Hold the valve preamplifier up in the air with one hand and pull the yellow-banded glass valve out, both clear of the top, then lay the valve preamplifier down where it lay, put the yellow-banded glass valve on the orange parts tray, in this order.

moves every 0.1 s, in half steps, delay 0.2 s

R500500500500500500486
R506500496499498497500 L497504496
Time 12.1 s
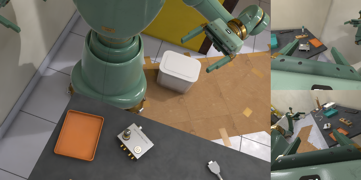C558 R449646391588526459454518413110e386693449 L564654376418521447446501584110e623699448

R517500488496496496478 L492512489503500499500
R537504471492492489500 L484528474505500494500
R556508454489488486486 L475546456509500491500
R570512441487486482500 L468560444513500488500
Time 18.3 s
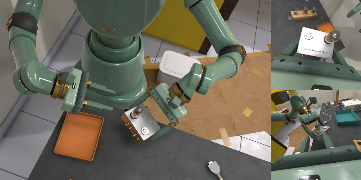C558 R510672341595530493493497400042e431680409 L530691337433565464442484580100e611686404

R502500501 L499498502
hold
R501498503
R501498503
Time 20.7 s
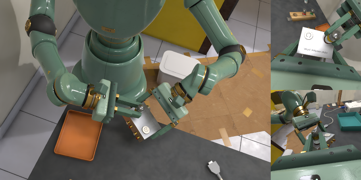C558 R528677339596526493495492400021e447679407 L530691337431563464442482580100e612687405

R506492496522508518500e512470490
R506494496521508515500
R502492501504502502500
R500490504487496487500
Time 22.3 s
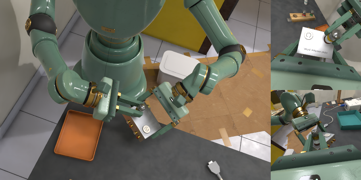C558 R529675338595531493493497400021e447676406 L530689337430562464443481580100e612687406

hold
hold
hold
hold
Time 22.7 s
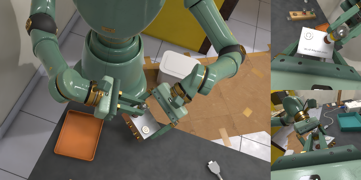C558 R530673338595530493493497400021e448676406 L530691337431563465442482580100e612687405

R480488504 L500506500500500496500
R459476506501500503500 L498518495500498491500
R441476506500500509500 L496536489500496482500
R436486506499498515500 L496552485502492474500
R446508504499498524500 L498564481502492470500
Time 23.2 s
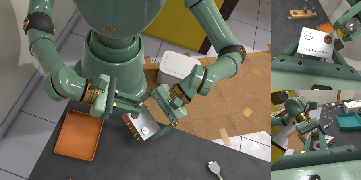C558 R524670339595532492493497400021e442675406 L530694336435567464441484579100e611687404

R462528501502498532500 L498566481502492470500
R467538499502498537500 L497560487501494476500
R464542500501500538500 L499552493499496484500
R462542499500500540500 L501540498500498491500
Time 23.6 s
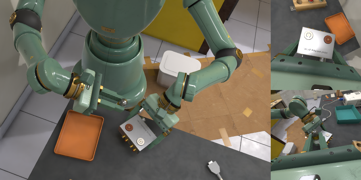C558 R514673339587549493495496400020e436669405 L529708332453580463434496575100e606686399

R464542500500498540500e503472495 L502528501
R464540500500498540500 L501518503
R463542502500500540500 L499510502
R462538501501500538500 L499502502
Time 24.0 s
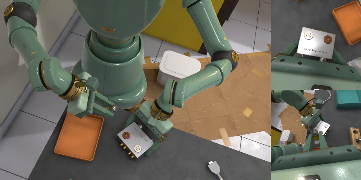C558 R507681339572569494496495400020e435664404 L529716331458582462433500574100e605688399

R462538501501500538500 L499500502500498500510
R462540499500498540500
R462540499502498541500 L501498503
R461536498501500538500 L506488505
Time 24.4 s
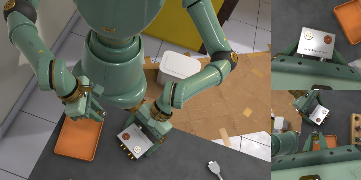C558 R499690338550586494498494400020e436659403 L529718331458582462433500574110e605689400

R460536500500500540500 L513472513
R462536501501500538500 L522448527
R464532500502500537500 L532430539
R470526501500498531500 L537422552
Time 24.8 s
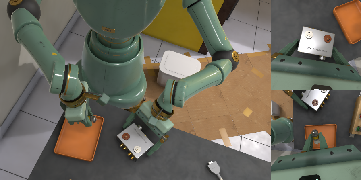C558 R490700338520598495500494400020e441654402 L531714333458582462433500574110e608686401

R478518500500498522500 L534420562
R487508500498500513500 L530422564
L527430558e534466522
L517452542
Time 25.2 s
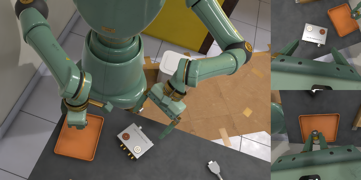C558 R485705337502600495502495400020e446653402 L537700342458582461433500574110e616679404

L510474525
L504488511
hold
L499498502
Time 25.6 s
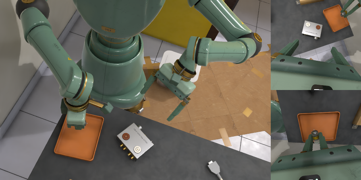C558 R484705337500600494502494400020e446653402 L541690352458582462433500574110e621673407

hold
R499500502
R499506502
R499514502
R500528500
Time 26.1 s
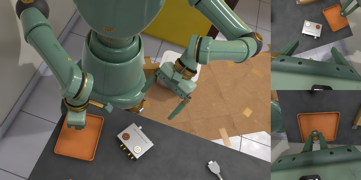C558 R484705337500600494502494400020e446653402 L541689352458583462433500574110e621673407

R500540500
R500544500
R500542500
R501530503
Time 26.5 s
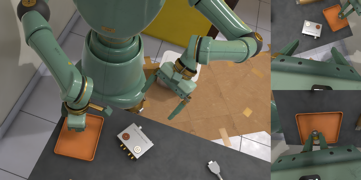C558 R484711337500600495502495400020e446656402 L541689352458583462433500574110e621673407

R499518502
R500508500
R500502500
hold
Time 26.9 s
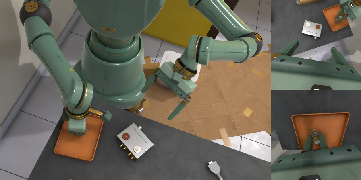C558 R484718337500600494502494400020e447660403 L541689352458583462433500574110e621673407

hold
R500502500500500500510
hold
hold
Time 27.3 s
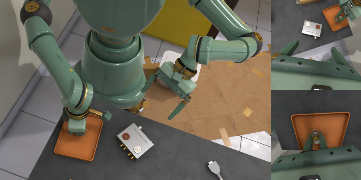C558 R484718337500600494502494400020e447660403 L541689352458583462433500574110e621673407

hold
R499486502
R499468502
R498450504498500499509
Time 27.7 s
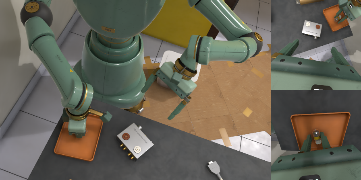C558 R484718337500600495502495400030e447660403 L541689352458583462433500574110e621673407

R497438510493500496500e457480496
R496434518484500496517
R492438530474500494500
R490440538469500491526
